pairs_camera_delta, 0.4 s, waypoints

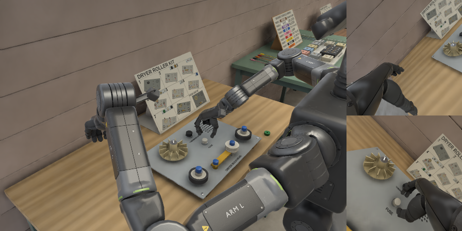R 142 76 1204, -1 86 52, -88 -25 41, 38, tips 15 20 124, 23 74 126, 6 74 125, -10 39 64, -22 39 59. L -165 84 762, 1 85 53, 58 42 -70, 96, tips 15 12 123, 21 -106 124, 4 -106 125, -13 -107 122, -28 -104 102. Base. Camera 774, -1 -85 -52

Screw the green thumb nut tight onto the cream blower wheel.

R: position x=+76 y=-49 z=-2 rotation rx=-0.4 ry=+0.9 rz=+0.3 grip=+1 thumb thumb_x=+0 thumb_y=+0 thumb_z=+0 index index_x=+0 index_y=+0 index_z=+0 middle middle_x=+0 middle_y=+0 middle_z=+0 ring ring_x=+0 ring_y=+1 ring_z=+2 little little_x=+0 little_y=+0 little_z=+0 | L: position x=+0 y=+0 z=+0 rotation rx=+0.1 ry=-0.3 rz=+0.1 | base forward=+0 left=+0 turn_left=+0.0
